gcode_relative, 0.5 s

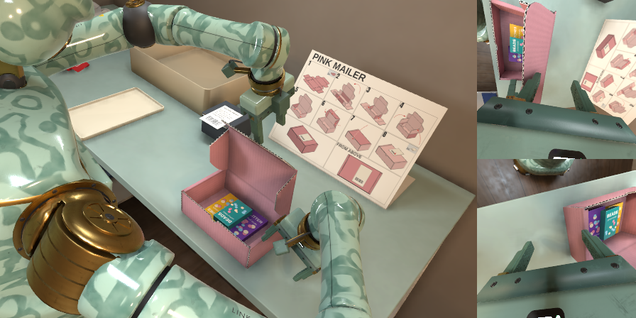R 467 -235 59, -4 39 -92, -12 91 39, 94. L 543 -65 259, 29 4 -96, 95 10 29, 60. Base. Camera 9 -545 733, 54 57 -62, 78 -62 10

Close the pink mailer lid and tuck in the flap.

T1 G91 G1 X0.0 Y0.0 Z0.0 A0.0 B0.0 C0.0 S93.4
T2 G91 G1 X-71.6 Y-9.5 Z-59.6 A-1.2 B6.8 C0.1 S60.2
